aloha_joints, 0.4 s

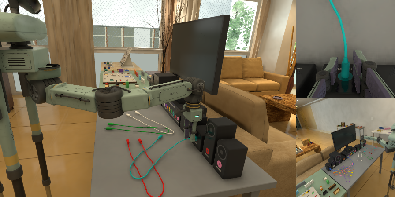R joints 48 92 -84 65 88 -93 16, 860 -174 59, 6 0 -100, -1 100 0, 26. Torso joints 597. Base. Camera 477 -856 487, 23 92 -32, 97 -23 4
[0.836, 1.600, -1.475, 1.127, 1.539, -1.616, 0.283, 0.21, 0.597, 0.000, 0.000, 0.000]

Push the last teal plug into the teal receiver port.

[0.920, 1.638, -1.442, 1.318, 1.592, -1.655, 0.167, 0.21, 0.596, 0.000, 0.000, 0.000]
